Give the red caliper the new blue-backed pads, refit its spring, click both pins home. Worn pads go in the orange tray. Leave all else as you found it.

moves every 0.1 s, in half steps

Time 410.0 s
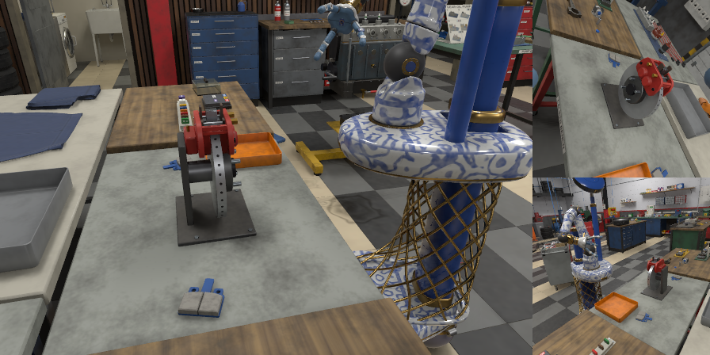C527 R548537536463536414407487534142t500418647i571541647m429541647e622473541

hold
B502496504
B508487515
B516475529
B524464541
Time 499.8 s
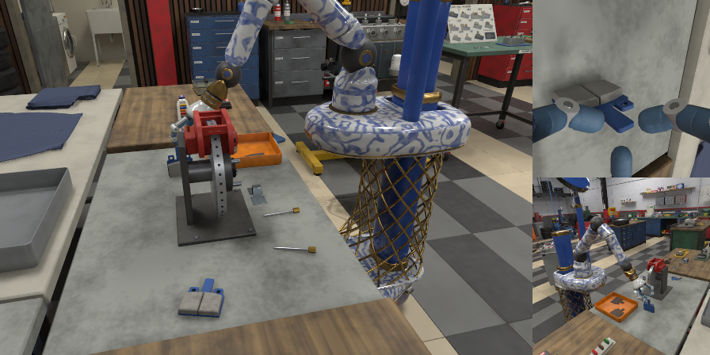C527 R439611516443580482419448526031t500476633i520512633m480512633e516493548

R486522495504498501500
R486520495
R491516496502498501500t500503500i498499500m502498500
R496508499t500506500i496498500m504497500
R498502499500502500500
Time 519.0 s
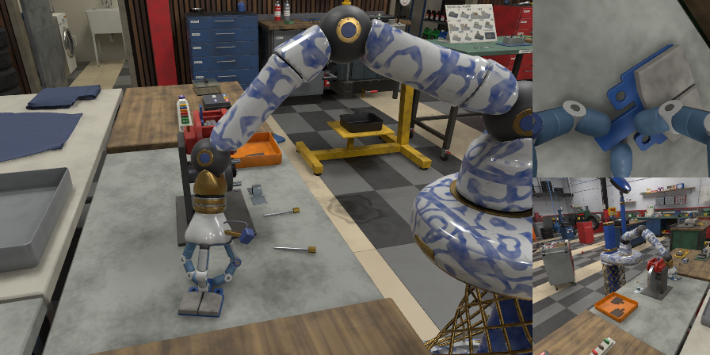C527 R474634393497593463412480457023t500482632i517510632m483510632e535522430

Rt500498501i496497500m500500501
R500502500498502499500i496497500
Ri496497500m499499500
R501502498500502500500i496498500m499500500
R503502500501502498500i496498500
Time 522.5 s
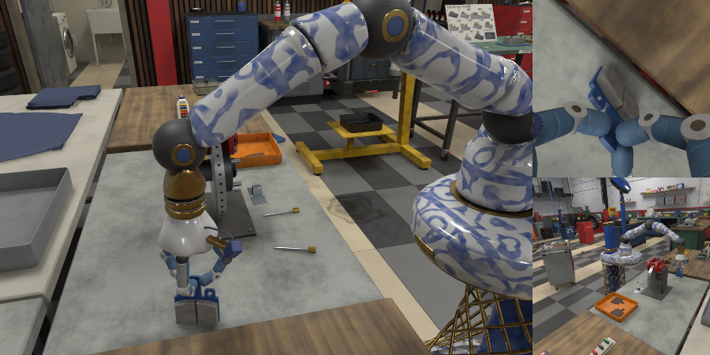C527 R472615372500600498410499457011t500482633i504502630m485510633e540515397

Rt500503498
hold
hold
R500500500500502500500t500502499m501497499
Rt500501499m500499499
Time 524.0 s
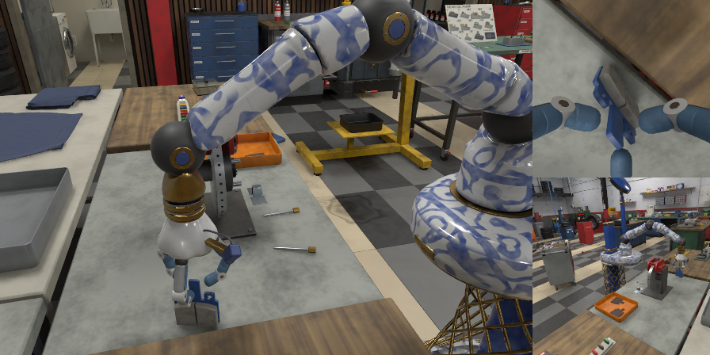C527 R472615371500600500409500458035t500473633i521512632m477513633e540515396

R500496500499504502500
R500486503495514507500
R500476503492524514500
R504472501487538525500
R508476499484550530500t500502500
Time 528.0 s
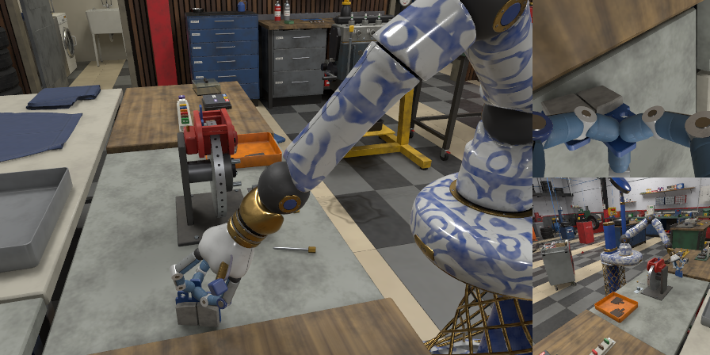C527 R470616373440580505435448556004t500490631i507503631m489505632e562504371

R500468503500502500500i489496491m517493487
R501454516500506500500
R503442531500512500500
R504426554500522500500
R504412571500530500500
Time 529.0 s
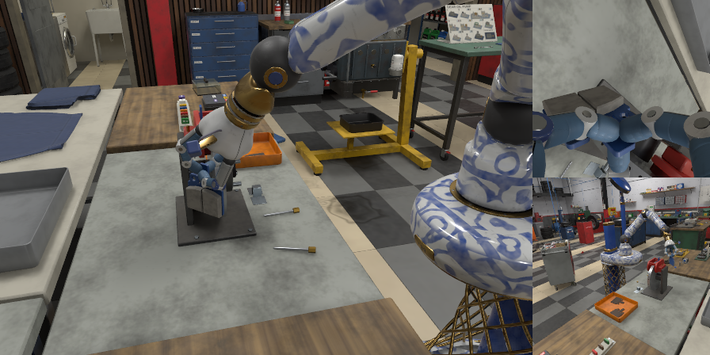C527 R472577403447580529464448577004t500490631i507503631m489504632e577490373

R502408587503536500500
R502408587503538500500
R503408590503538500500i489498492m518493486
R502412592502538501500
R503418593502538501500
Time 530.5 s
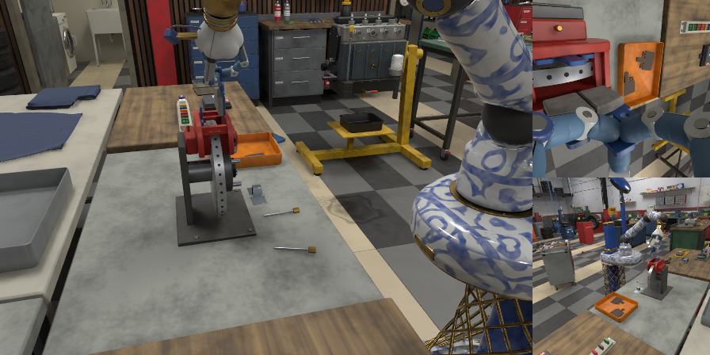C527 R475547461485579559532447579003t500491631i507503631m489504632e556499386

hold
hold
R496502499502498497500
R492510497505498493500
R492516497505498493500
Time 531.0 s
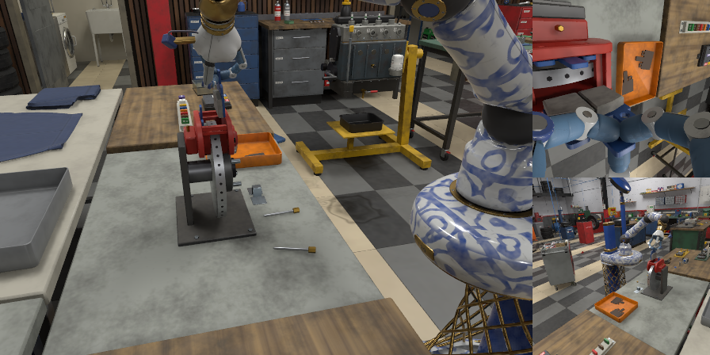C527 R474549460487578561529444578003t500491631i507503631m489504632e555500386

R497516498
R503514500501500498500t499507494i490499493m519493484
R506514499
R504514501t500508493i489494489m517492487
R504510501
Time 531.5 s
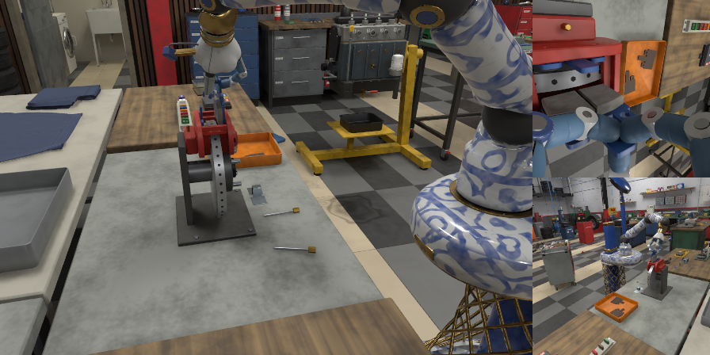C527 R474553460488578562528443577003t500490631i506503631m488504632e554502385

hold
hold
R502498501
hold
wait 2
R503500500
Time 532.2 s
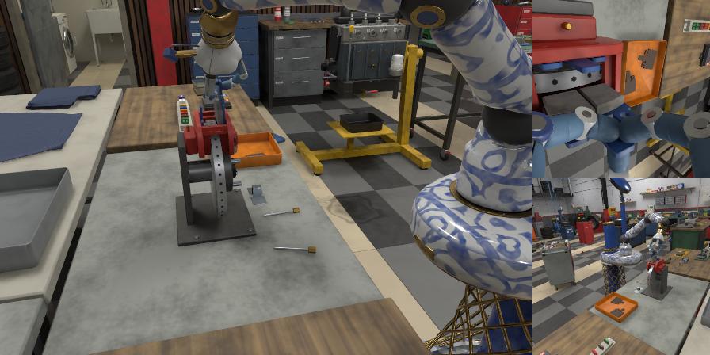C527 R474553460488578561528443577003t500490631i506503631m488504632e554502385

R503506500
R503508500498498499500
R501510498
R500510500
R500510500
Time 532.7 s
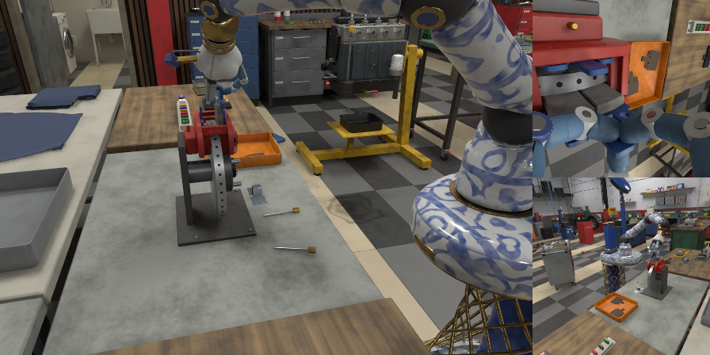C527 R475556460488578561528444578003t500490631i506503631m488504632e554502384

R503510500500500503500
R503510500
R501508498
R500508500499500502500
R503510500
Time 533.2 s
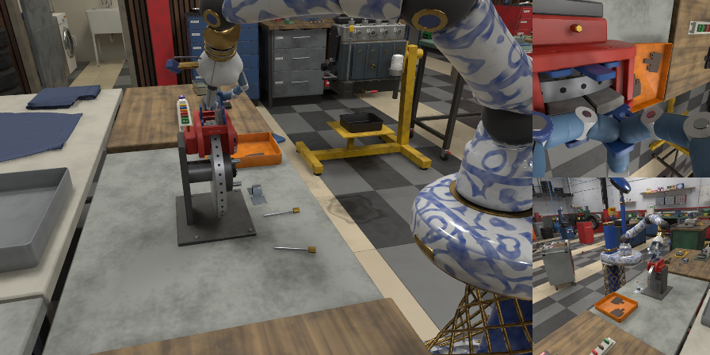C527 R475559461486578561529445578003t500490631i506503631m488504632e554503383

R503510500499498502500
R500498500500500500500
R501494498500500500500
hold
hold
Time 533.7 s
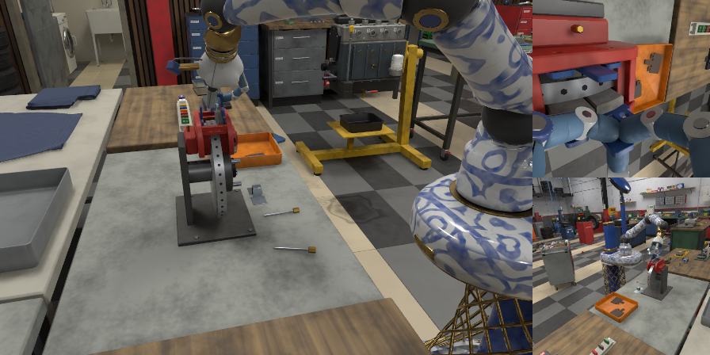C527 R475560461486578561529445578003t500490631i506502630m488504632e554503383

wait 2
R503496500
R501490498
R501484498
R501476498
R501468498
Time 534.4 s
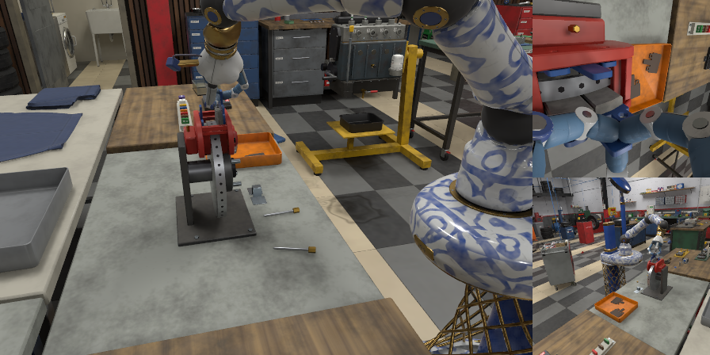C527 R475557460485578561529445578003t500490631i506502630m488503633e555502384

R500470497
R498472499499500502500
R500476500
R500484500
R500492500
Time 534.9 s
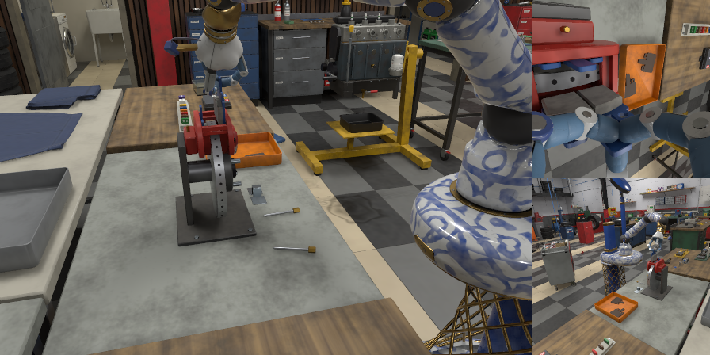C527 R474551460485578560530445578003t500490630i506502630m488503633e556500385

R500496500
hold
hold
R498496499502498497500
R496496499505498493500
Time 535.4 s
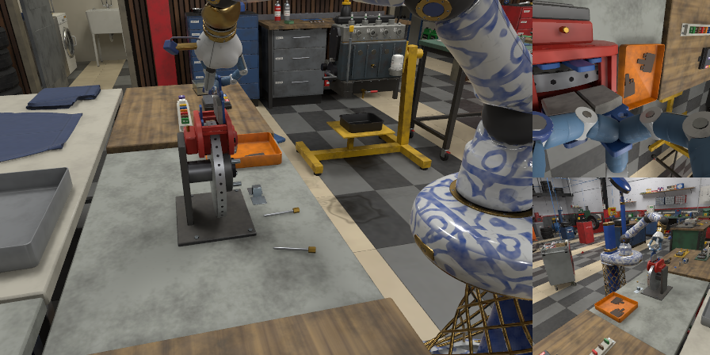C527 R474551460485578560529445578003t500490630i506502630m488503633e555500385

R499502502503498492500
R502506504502498494500
R503508502
R503510500501500498500
R503506500
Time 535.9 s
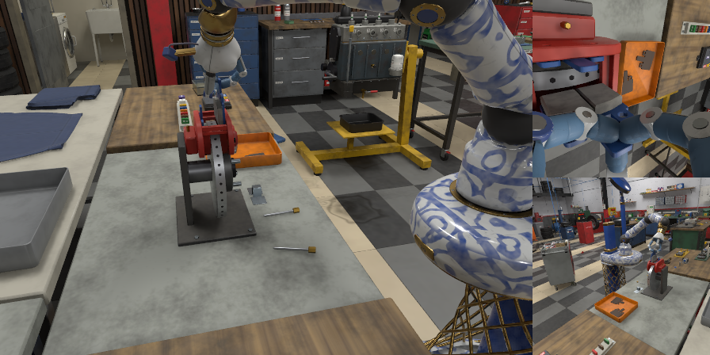C527 R474553460488577562525442577003t500491630i506502630m487503633e554502385

hold
hold
hold
R501500498
R501504498
R500508500
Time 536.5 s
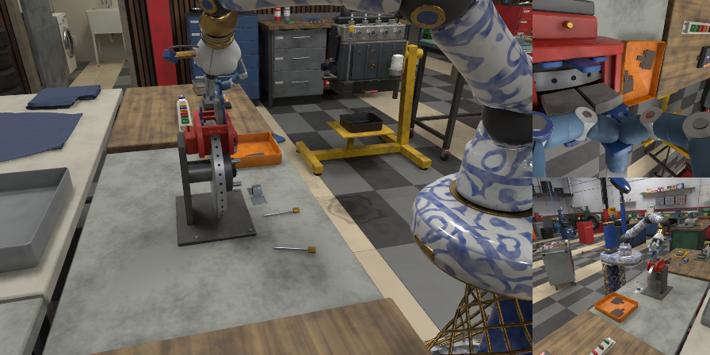C527 R474553460488577562525442577003t500491630i506502630m487503633e554502385

R500508500
R502508501
R503510500
R501510498499500502500
R501510498
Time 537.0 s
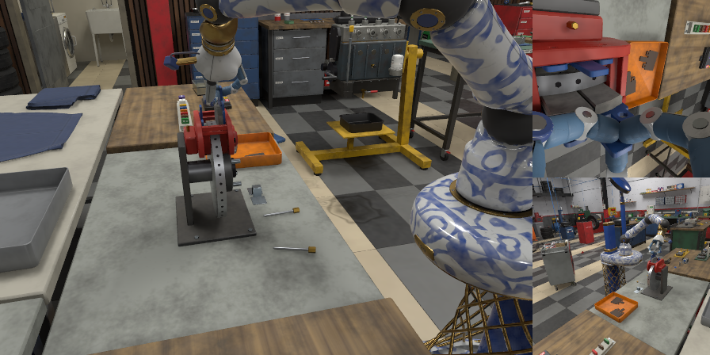C527 R474557460488578562526442577003t500491630i506502630m487503633e554503384

R502510501499500502500
R500510500
R501508498500500503500
R501508498
R501508498499498502500
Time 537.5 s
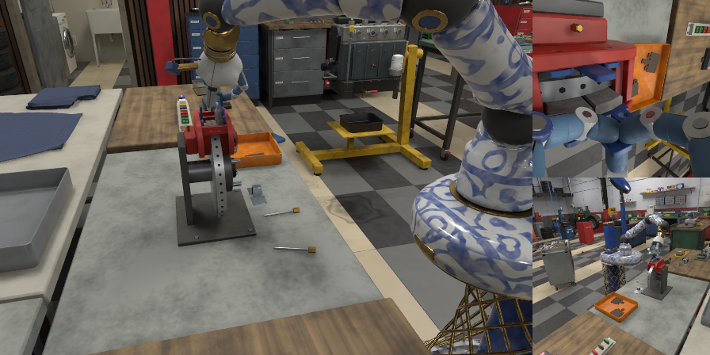C527 R474559461486577562527443577003t500491630i506502630m487503633e554503383

R501512498
R501512498
R501510498
R501510498
R502512497
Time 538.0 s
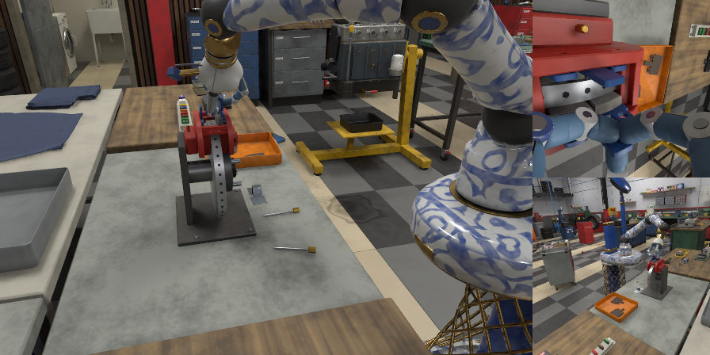C527 R474562461486578561527443578003t500491630i506502630m487503633e554503383

R502512497
R501496498
hold
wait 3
R502496497
hold
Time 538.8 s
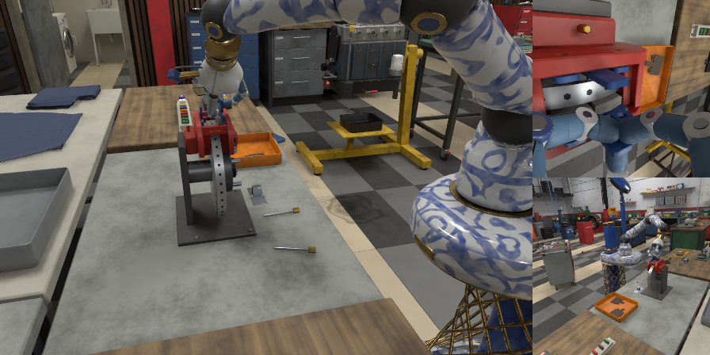C527 R474563461486578561527443578003t500491630i506502630m487503633e554504383

R501498496
R501502496
R502506497
R501510498
R501510498500500500500
R501508498
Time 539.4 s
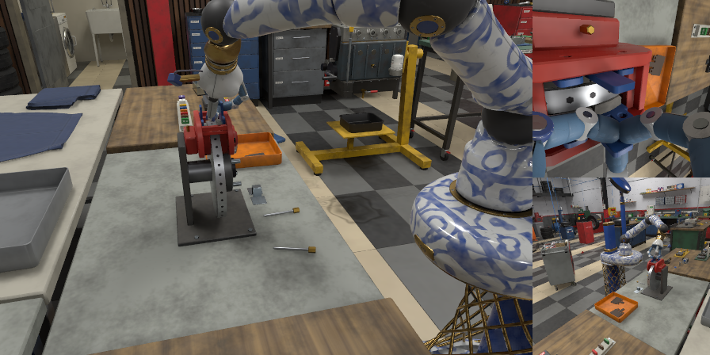C527 R474565461486578562527443578003t500491630i506502630m487503633e553504383

R501508498
R501508498
R501504498
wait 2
R500498500
hold
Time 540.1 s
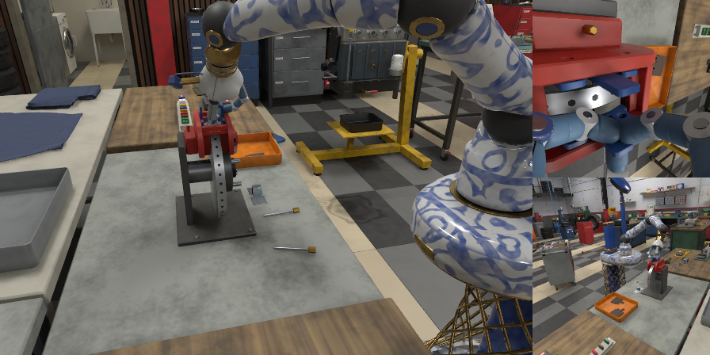C527 R474566461486578561527443578003t500491630i506502630m487503633e553505383

hold
hold
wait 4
R501500498t500507495i490495491
R501504498499502502500t500504496i494498493m513496490
Rt500495500i503503499m503501496
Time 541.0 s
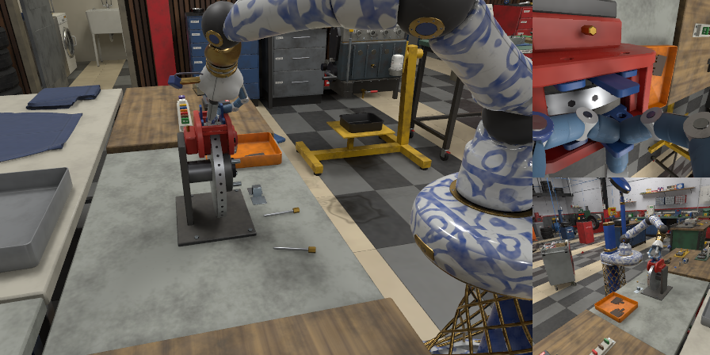C527 R474567461486578561528444578003t500491630i506503630m487503632e553505383

R501502498499502502500t500489502i511507502m495506499
Rt500488504i512508504m494507501
Rt500490503i512508504m493507502
Rt500496501i505504501m497503501
Ri501501500
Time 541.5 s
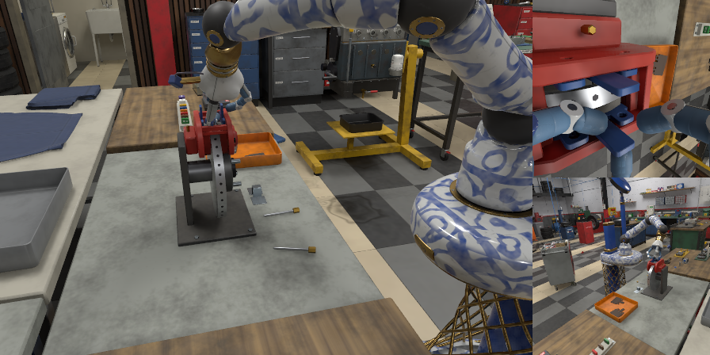C527 R475567461485578561529445578027t500479632i519511633m482511633e553505383

R500500497t500497500i500500499m499500500
R501484496
R501466491
R504450488t500500501
R505446489t500501500
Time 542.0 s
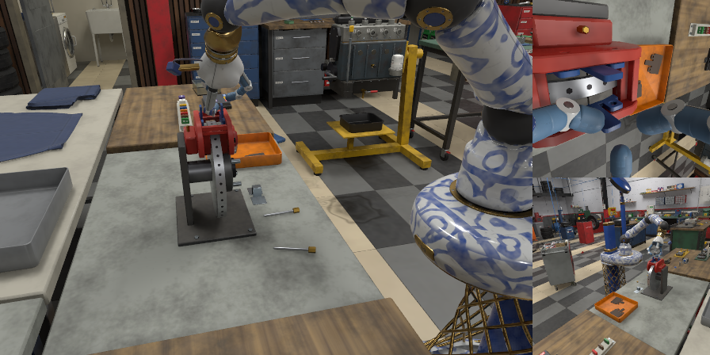C527 R475558459485578561529444578029t500477633i519511632m481511633e555502383

R504452491
R502464494
R500480497
hold
R500500500
hold
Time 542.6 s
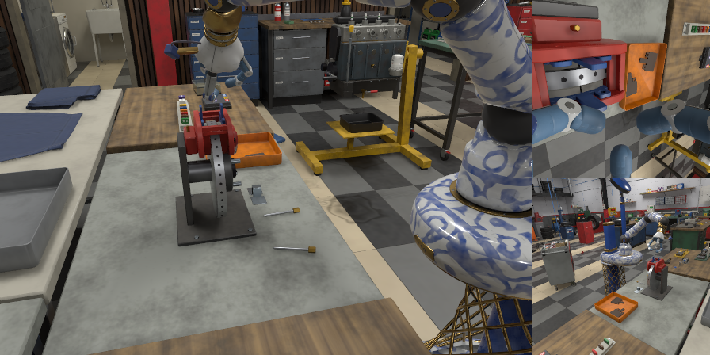C527 R475552458485578561529444578028t500478633i519511632m481511633e557500383

Ri500500501
Rt500493506i506503506m494504506
Rt500476515i522513515m478513515
Rt500457515i537521515m463522515
Rt500453508i544525508m457525508
Rt500465500m468518500
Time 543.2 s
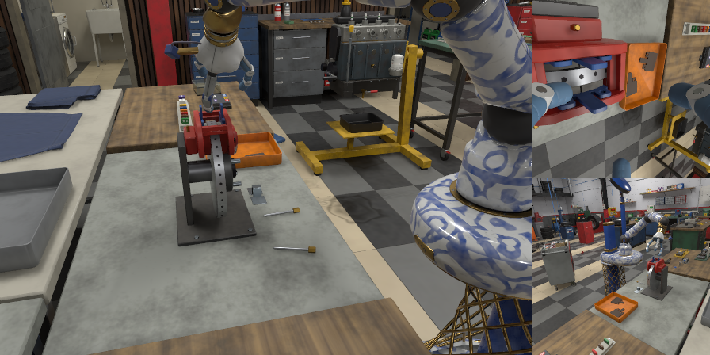C527 R475552458486578561529444578107t500438649i553530649m447531649e557500383

Rt500480497i518511497m482510497
Ri507504498m493504498
hold
Rt500499500
hold
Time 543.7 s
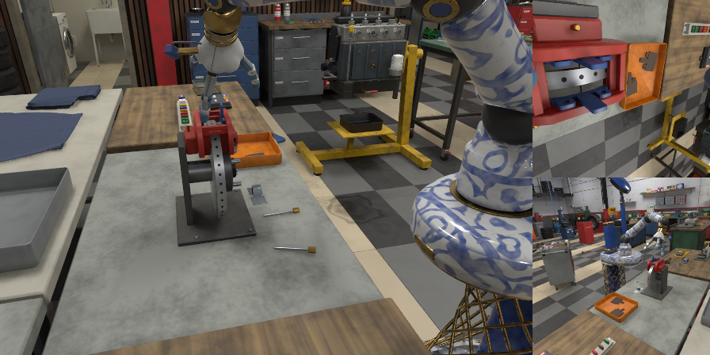C527 R475552458485578561529444578142t500418646i571541647m429541647e557500383

R503498502499502502500t500507500i497498500m503498500
R515496506494504505500t500513500i492496500m508495500
R532494513486508510500t500512500i490494500m510494500
R557494523473514518500t500509500i490495500m510495500
R573498532463518525500t500506500i491494500m510495500
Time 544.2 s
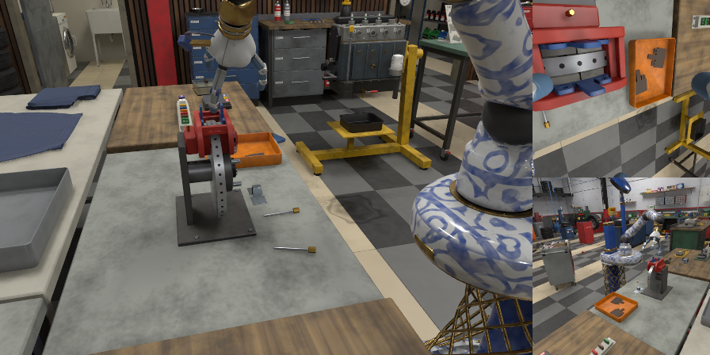C527 R482551460482583553538456581123t500431647i560535647m439535647e563493386

R571510535459520527500t500505500i491494500m510495500
R556526535456522528500t500505500i491494500m510494500
R541544536456522528500t500505500i490495500m509494500
R531556536456522528500t500507500i490495500m510494500
R523566533455522529500t500508500i490495500m510494500
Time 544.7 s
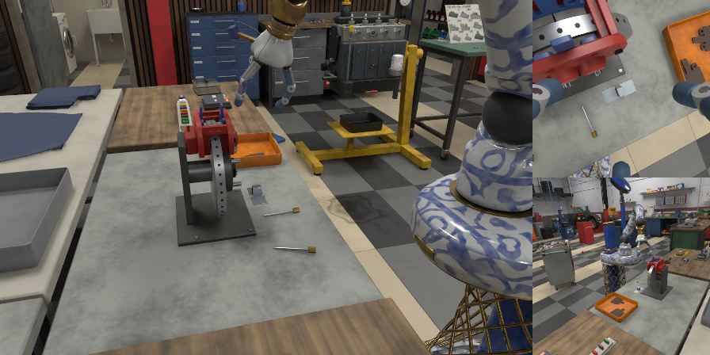C527 R496561469466591522561504579096t500440647i547527647m454527647e575479404

R514574532455522529500t500508500i490494500m510494500
R506580533458520529500t500508500i490494500m510494500e473510574
R500586532458520529500t500508500i490494500m510494500e454524573
R498590530458520529500t500508500i489494500m511494500
R497590532459520527500t500511500i489494500m511494500
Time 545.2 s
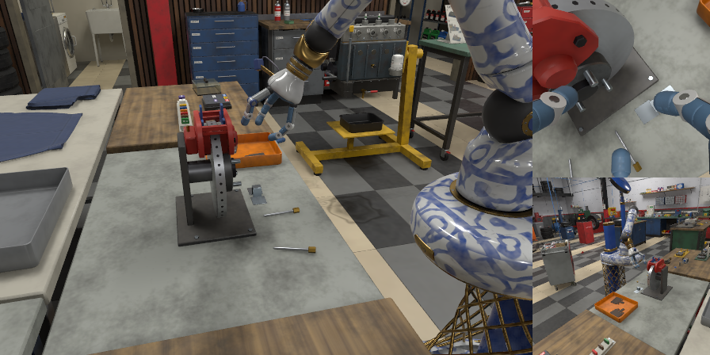C527 R497584477443582495568550553065t500453647i532519647m468518647e567482425

R494592533460520528500t500512500i489494500m511494500
R494592530462520527500t500512500i495497500m505497500
R497586525466516525500t500513500i495497500m505497500
R498578520473512520500t500513500i496498500
R498570513481510513500t500505498i492495497m508495497
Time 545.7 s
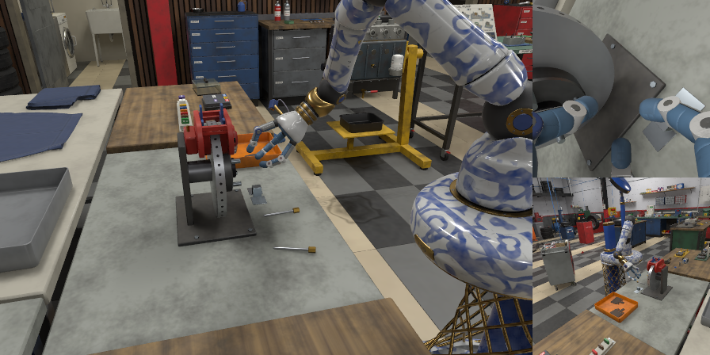C527 R496607484424563482560578521036t500472647i522513647m478512647e554501448

R500560507487506508500t500515493i478487488m522487488
R500544503494502505500t500503499i497498499m503498499
R500530500t500510498i491495496m509495496e486528510
R498514499t500494504i512507506m488507506e490516500
Rt500496503
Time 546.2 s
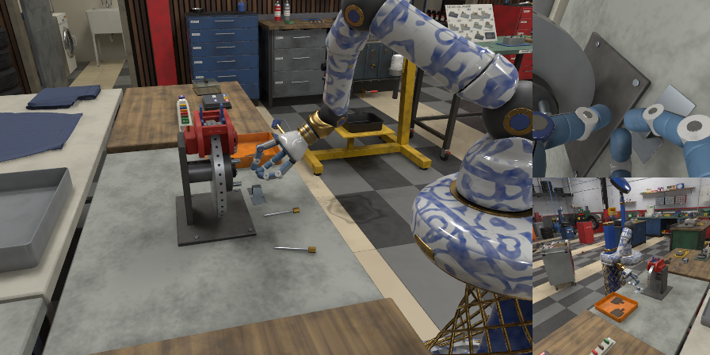C527 R496617485421559481557581514012t500482644i510506643m490506643e549511454

hold
hold
R496512495503500500500
R494526491504498501500
R495532489504498501500
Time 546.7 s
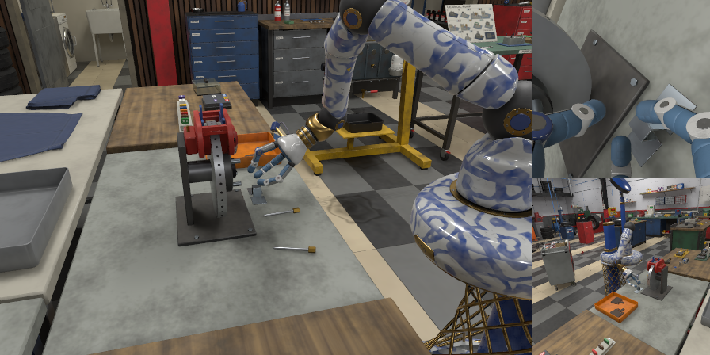C527 R495620484421559481557581516030t500476647i520512647m480511647e548513454

R497530493
R498526496502500501500
R498518499t500504500i497498500m503499500
R500510500t500506500i496497500m505498500
R500502500498502499500t500506500i495497500m505497500
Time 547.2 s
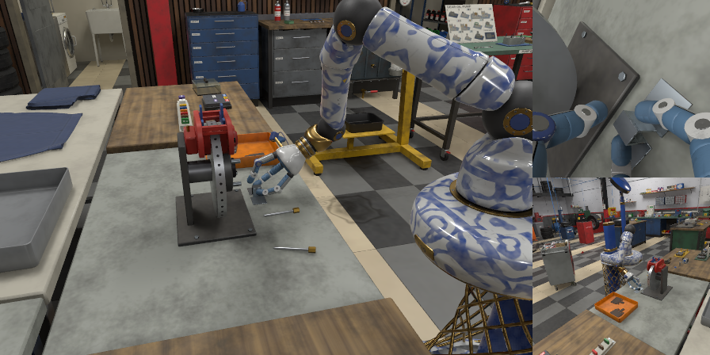C527 R494626483421559482556581517025t500480647i518510647m482511647e546518455

Rt500506500i495497500m505497500
Rt500506500i495497500m505497500
R500500500497502500500t500506499i499500499m501500499
Rt500506499m500500499
Rt500506500i500501499
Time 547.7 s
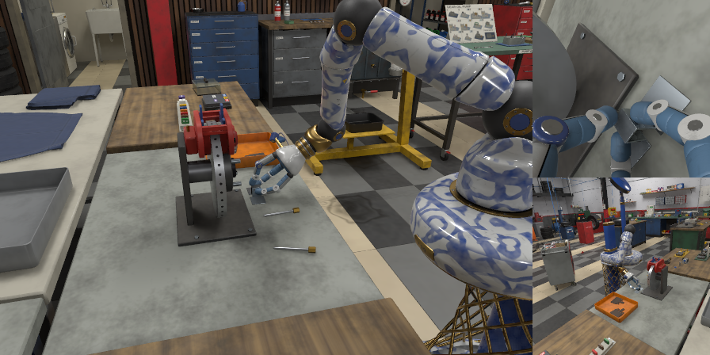C527 R494626483421559482557581515016t500488647i516508647m484509647e546518455

R501498498498500499500
Rt500505500
R500500500498502499500t500501499i497498499m504498499
Rt500504497i492496496m508496496
Rt500506495i488494494m512494494
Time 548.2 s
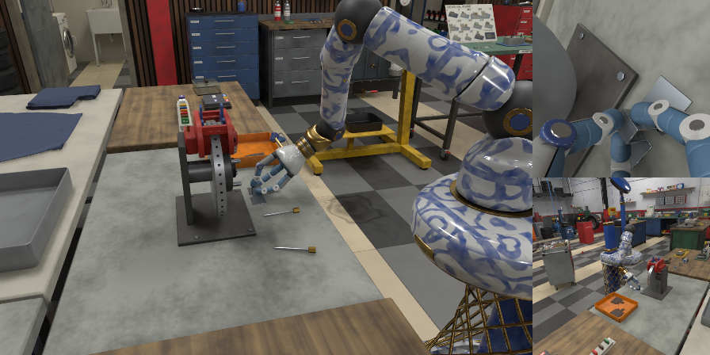C527 R494626483421559482557581513012t500493646i516508647m485508647e546517455

Rt500507496m511494494
hold
R502496501t500505498m511495495
R502482501
R501462498i489495495
